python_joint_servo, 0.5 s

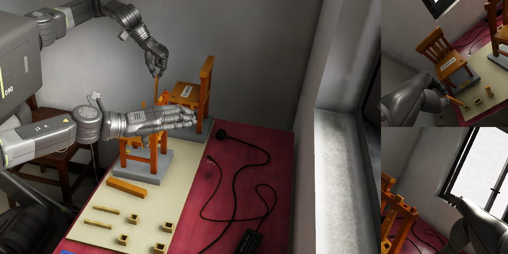R joints 102 50 -101 111 11 -28 98, 594 -77 246, 49 48 -73, 72 24 65, 96, tips 15 -29 113, 21 122 113, 4 123 114, -13 123 111, -28 118 91. L joints 91 84 -76 131 67 -73 51, 422 328 184, 1 0 -100, -100 -2 -1, 0, tips 15 -41 123, 17 -55 125, 6 -45 63, -10 -42 56, -22 -41 51. Torso joints 222. Base. Camera 830 -885 841, -18 80 -57, 97 25 5
right.servo_j([1.776, 0.877, -1.754, 1.943, 0.190, -0.485, 1.713])
right.gripper.move(0.096)
right.move_thumb(0.015, -0.029, 0.113)
right.move_index(0.021, 0.122, 0.113)
right.move_middle(0.004, 0.123, 0.114)
right.move_ring(-0.013, 0.123, 0.111)
right.move_little(-0.028, 0.118, 0.091)
left.servo_j([1.593, 1.460, -1.318, 2.281, 1.173, -1.272, 0.885])
left.gripper.move(0.000)
left.move_thumb(0.015, -0.041, 0.123)
left.move_index(0.017, -0.055, 0.125)
left.move_middle(0.006, -0.045, 0.063)
left.move_ring(-0.010, -0.042, 0.056)
left.move_little(-0.022, -0.041, 0.051)
torso.move(0.222)
base.move(0.000, 0.000, 0.000)

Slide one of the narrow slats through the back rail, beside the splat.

right.servo_j([1.777, 0.877, -1.755, 1.943, 0.191, -0.485, 1.713])
right.move_index(0.021, 0.122, 0.114)
right.move_ring(-0.013, 0.124, 0.111)
right.move_little(-0.028, 0.119, 0.090)
left.servo_j([1.820, 1.307, -1.281, 2.442, 1.319, -1.555, 1.144])
left.gripper.move(0.001)
left.move_thumb(0.019, -0.068, 0.109)
left.move_index(0.022, -0.028, 0.110)
left.move_ring(-0.011, -0.042, 0.056)
left.move_little(-0.021, -0.041, 0.051)
